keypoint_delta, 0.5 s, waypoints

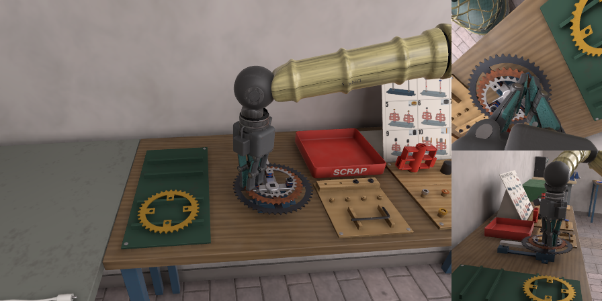R 54 466 590, -1 100 0, -69 0 72, 8. Camera 558, -1 55 84, 100 2 0

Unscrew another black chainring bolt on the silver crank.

R511501497501500520499500478
